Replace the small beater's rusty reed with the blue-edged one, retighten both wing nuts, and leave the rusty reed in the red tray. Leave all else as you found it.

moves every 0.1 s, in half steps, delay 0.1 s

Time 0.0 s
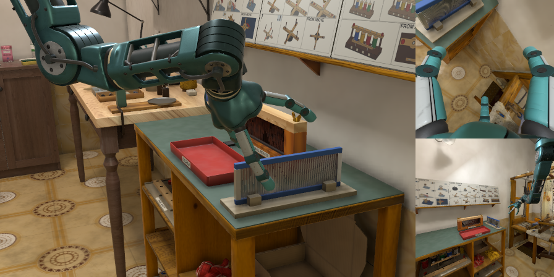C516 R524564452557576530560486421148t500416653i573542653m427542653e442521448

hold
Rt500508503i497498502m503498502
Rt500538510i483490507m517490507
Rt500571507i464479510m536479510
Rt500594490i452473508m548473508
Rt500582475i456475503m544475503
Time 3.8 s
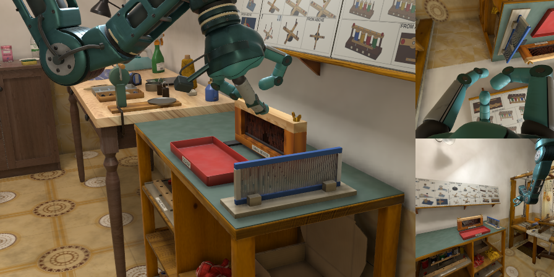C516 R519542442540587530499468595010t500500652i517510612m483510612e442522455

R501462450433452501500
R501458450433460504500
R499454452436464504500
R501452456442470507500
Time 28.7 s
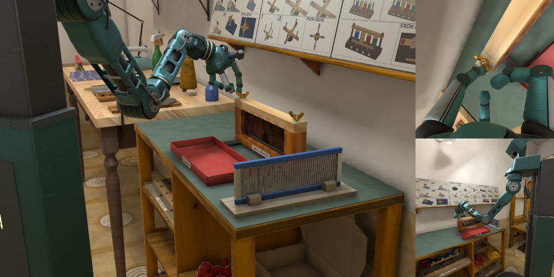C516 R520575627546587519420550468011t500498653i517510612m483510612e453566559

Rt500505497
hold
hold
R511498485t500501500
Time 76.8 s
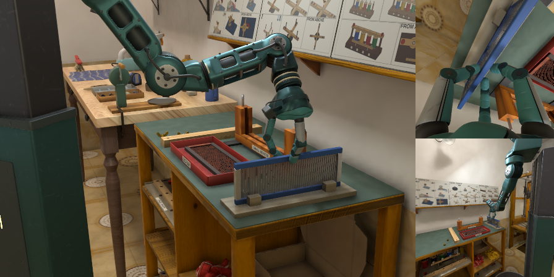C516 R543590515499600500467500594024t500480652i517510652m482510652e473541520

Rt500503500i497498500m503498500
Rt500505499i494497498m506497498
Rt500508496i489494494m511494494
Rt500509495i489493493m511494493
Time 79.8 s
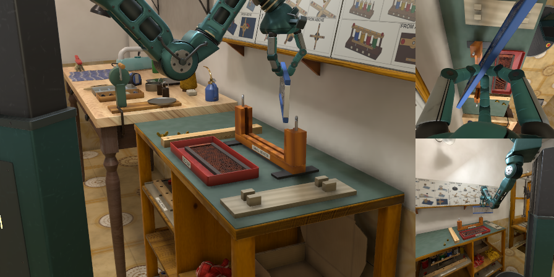C516 R544546553507600501400507501010t500482652i510506649m490506650e478535535

R485498608500460497500
R484496610501474499500
R482498605501480499500
R484500596501482499500
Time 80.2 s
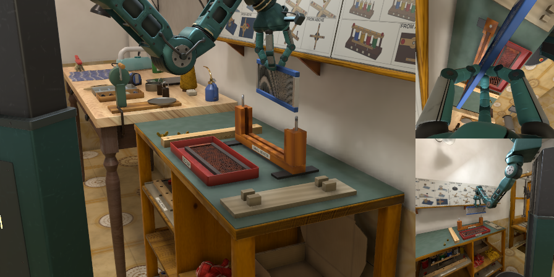C516 R541546577507600502404508474010t500482652i510506649m490506650e477532545

R488512570501486499500
R494520541501488499500
R495516515
hold
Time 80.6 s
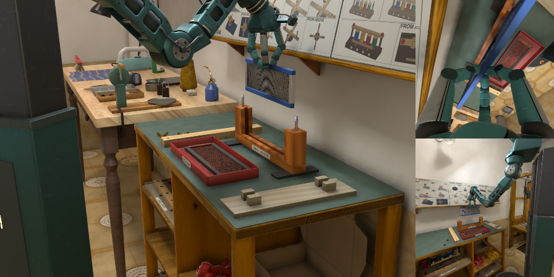C516 R539549590508600503407508464010t500482652i510506649m490506649e475531549

hold
hold
R500510500497500497500
R499522501496498493500
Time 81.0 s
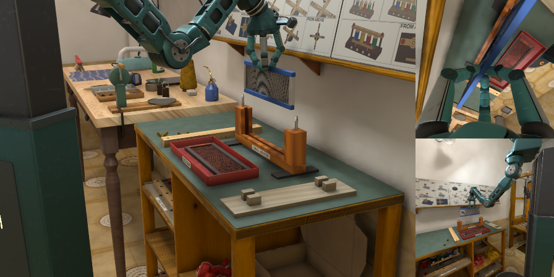C516 R539550590508600503407509464010t500482652i510506649m490506649e475531548

R496526501496498493500
R494522500497500494500
R497524500497500497500
R497528500
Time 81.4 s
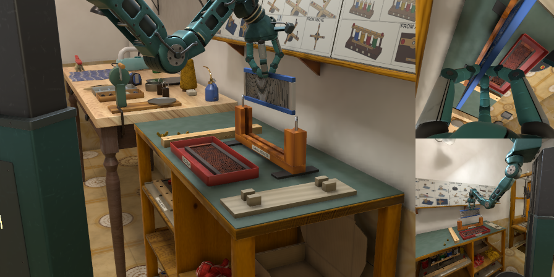C516 R539555590513599501408512463010t500482652i510506649m490506649e471534547

R500526500
R500520500
R500514500
R497512500
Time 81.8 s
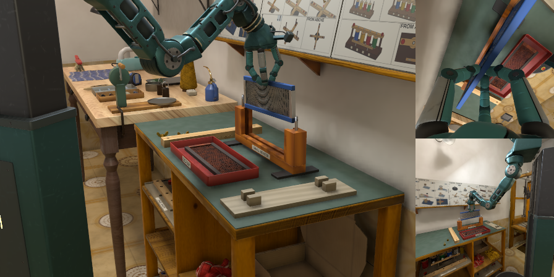C516 R539561591512599500408512463010t500482652i510506649m490506649e470536546

R497508503
R495504507
R497504506
R500506503
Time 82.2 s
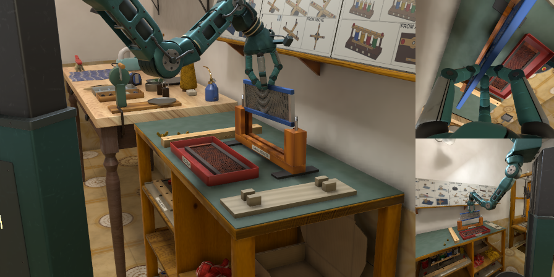C516 R538563591513599500408512463010t500482652i510505649m490506649e469536546

R501504501
R501502501
R497500500
R493502498
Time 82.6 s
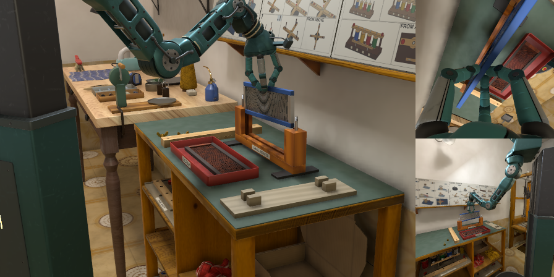C516 R539564592512599500408512463010t500482652i509505649m490506649e469536546

R497506497503500500500
R502510496
R503508497503500500500
R501502499
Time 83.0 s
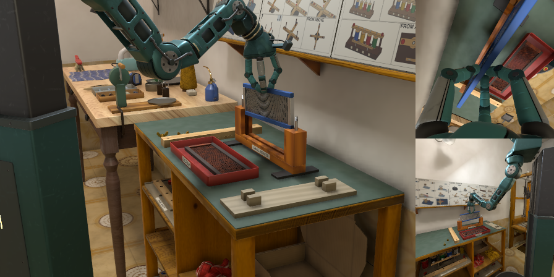C516 R538566591512599502408512463010t500482652i509505649m490506649e468537545

hold
hold
hold
R500508497503500500500
R500518494504500502500
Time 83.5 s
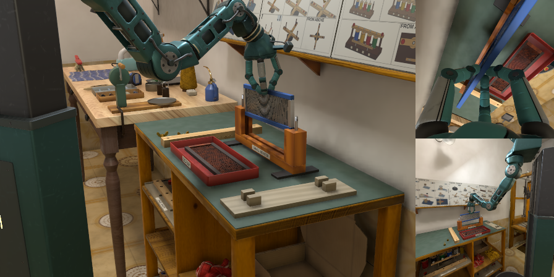C516 R538567591512599502408512463010t500482652i509505649m490506649e468538544

R500522494507502502500
R500520497
R499534499503500500500
R497550500
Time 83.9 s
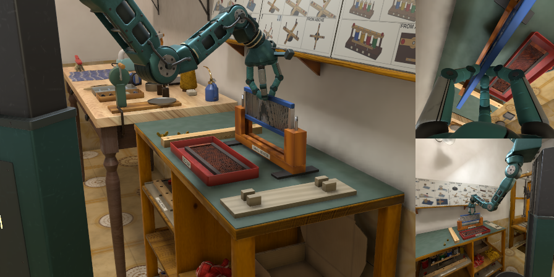C516 R539573590512599506408513464010t500482652i509505649m491505649e466540542

R497554500
R499548499
R500536500
R500524500t500511495m506496496
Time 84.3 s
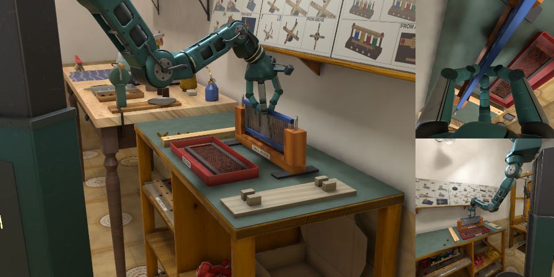C516 R538583590511599506408513464010t500482652i509505649m491505649e465541540

R500510500t500506497i499499499m501499499
Rt500497499i508505502m492505502
Rt500491500i515508503m486508503
Rt500490500i516509503m485509503
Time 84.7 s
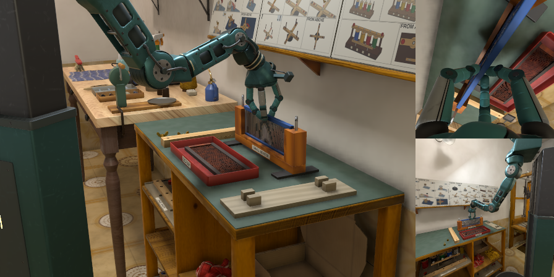C516 R539585590511599506408513464016t500480652i512507650m488507650e464541540

hold
Rt500497500i505503501m495503501
Ri501500500m499501500
hold
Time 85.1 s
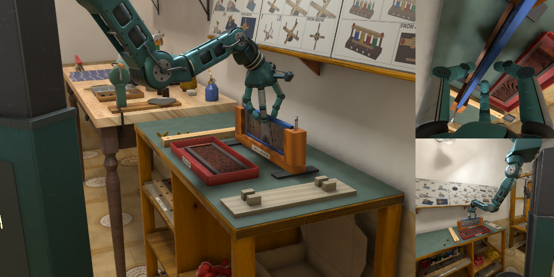C516 R539585590512599506408513464041t500471652i525514652m475514652e464541540

hold
R500480500
R497460503500498500500t500497500i503502500m497502500
R488454522503492497500t500491500i508504500m492505500
R477462546506484495500t500486500i512507500m488507500
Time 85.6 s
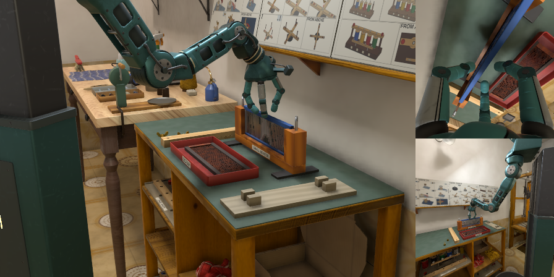C516 R538579592512599507409514462046t500468652i527516652m473516652e464541541

R466476569509480489500t500486500i513507500m487507500
R458488587513480485500
R450496594513482485500t500495500
R448496594512480489500
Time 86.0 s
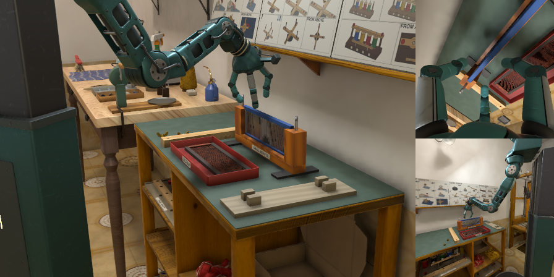C516 R529575610520596517417526451074t500455652i539523652m461523652e459542545

R443496589504478496500
R439494588496478501500
R435494586488478508500
R431494582481476515500
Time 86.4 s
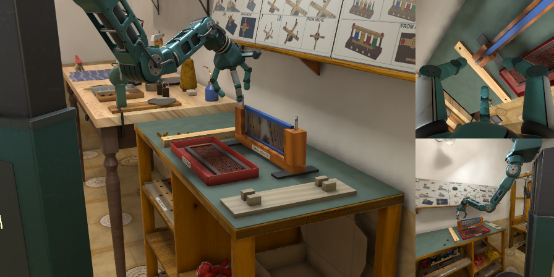C516 R516574629517597518426524437075t500454652i540523652m460523652e457538554

R431494576476476519500
R437494568476478519500
R449494551481484515500
R464496535487490509500
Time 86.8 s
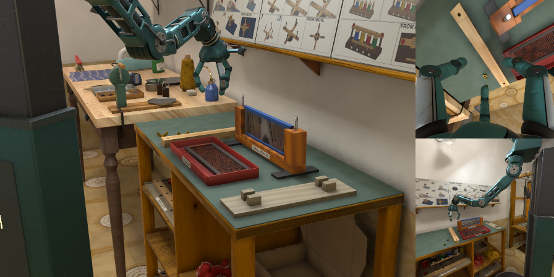C516 R503573643503600503435504424075t500454652i540523652m460523652e459525570

R481498518494494505500
hold
hold
hold
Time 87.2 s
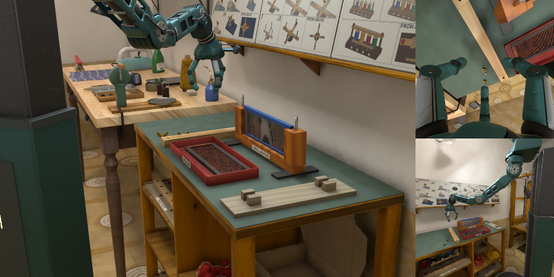C516 R500573645500600500437500422075t500454652i540523652m460523652e459522572

hold
hold
R500502500
R500512500e501512501
R500528500e501528501
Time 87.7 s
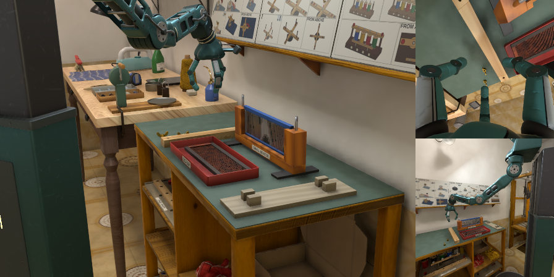C516 R500575645500600500437500422075t500454652i540523652m460523652e459523572

R500542500e501538501
R500550500e500540500
R500546500e500538500
R500538500e501536501
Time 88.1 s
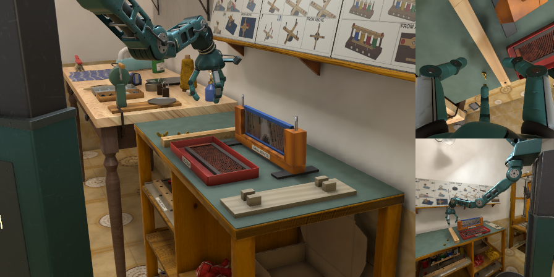C516 R500584645500600500437500422075t500454652i540523652m460523652e459531572

R500534500e501536501
R500536500e501538501
R500538500e501540501
R500538500e501540501
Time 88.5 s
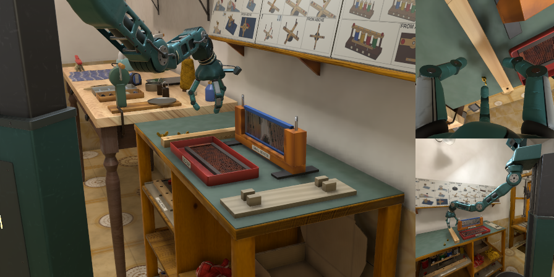C516 R500592645500600500437500422075t500454652i540523652m460523652e459539572

R500538500e501538501
R500538500e500538500
R499536499e501538501
R500530500e501536501
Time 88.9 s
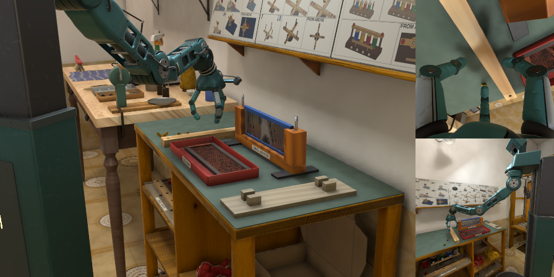C516 R500600645500600500437500422075t500454652i540523652m460523652e459547572

R500520500e501532501
hold
hold
hold
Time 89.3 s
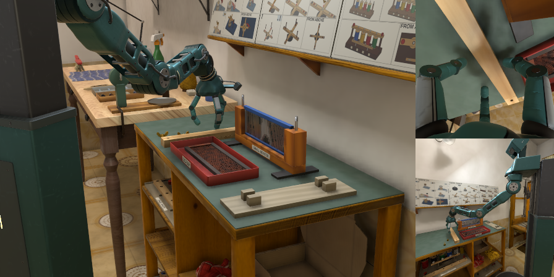C516 R500603645500600501437501422075t500454652i540523652m460523652e459551572

hold
hold
R500516500
R500530500
R500538500
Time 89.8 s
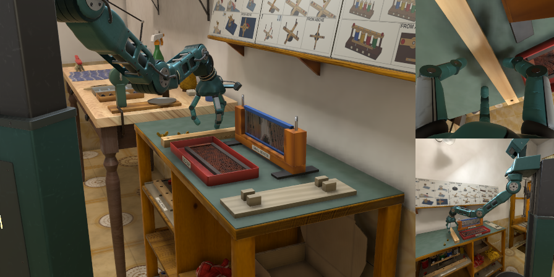C516 R500606645500600500437500422075t500454652i540523652m460523652e459552572

R500536500t500503500i498499500m502499500
R500532500t500508500i493496500m507496500
R500528500t500512500i490494500m510494500
R500516500t500508500i493496500m507496500
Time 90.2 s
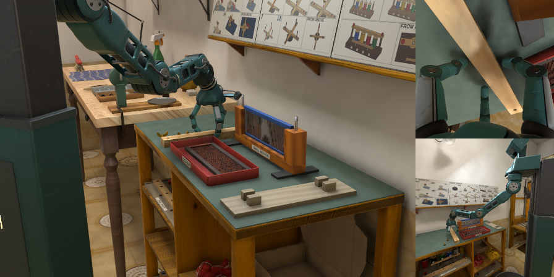C516 R500612645500600500437500422067t500458653i537521652m464521652e459552572

Rt500504499i495497499m505497499
R500500500500500500500t500506498i490494497m509495497
Rt500511497i484491495m514492495
Rt500510497i485491495m513492495
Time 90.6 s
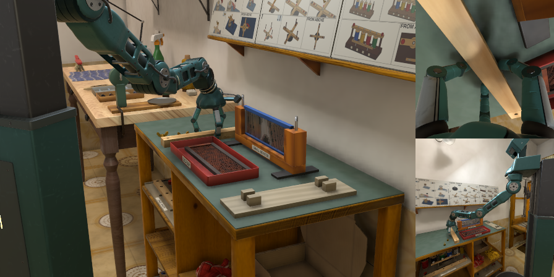C516 R500614645500600500437500422052t500466652i531518652m471517651e459551572

Rt500511497i483490494m514492495
hold
Rm512493496
hold
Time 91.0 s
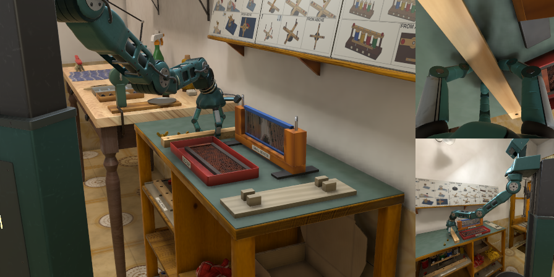C516 R500614645500600500437500422046t500471651i532518652m475514650e459551572

hold
R500480500
R500460500
R503438497500502500500
R506422492500506500500
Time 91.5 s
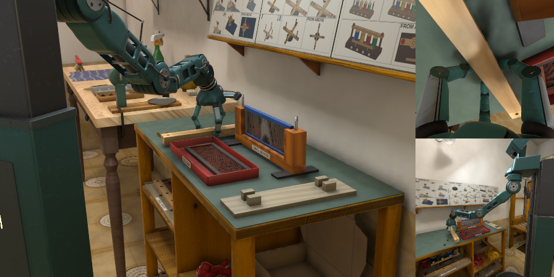C516 R500606645500600500437500423046t500471651i532519652m476514650e459552572

R510404488500508500500
R512392486500510500500
R513384485499510501500
R516386482499514501500
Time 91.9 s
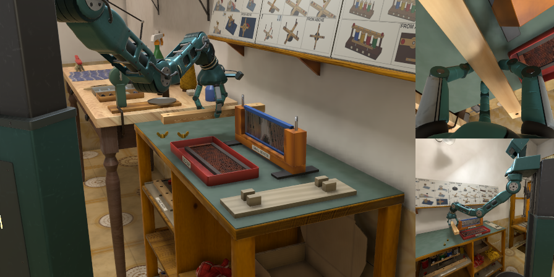C516 R503584642500600501431500427046t500471651i532519652m476514650e461549574

R530398467500528500500
R545416454500542500500
R551448449499548501500
R551476449499550501500
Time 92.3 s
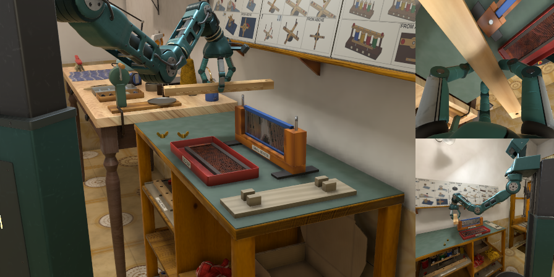C516 R511567633500600501414500448046t500471651i532519652m476514650e467543575

R552494447497552500500
R554496443499554499500
R560498432499558499500
R566498421500562500500
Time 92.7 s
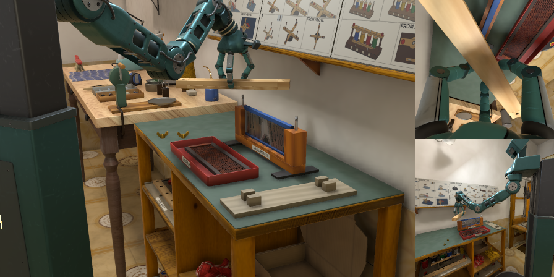C516 R521566623500600501402500481046t500471651i532519652m476514650e472542572

R566498412499564501500
R565498408497566500500
R564500409497562500500
R559502416500560500500
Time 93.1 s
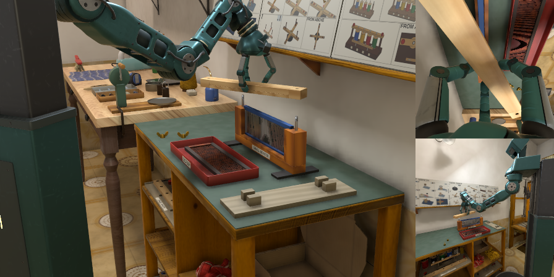C516 R535566604500600500404500529046t500472651i532519652m476514650e480541566

R541512438500554500500
R524522464499544499500
R511516485497526500500
hold
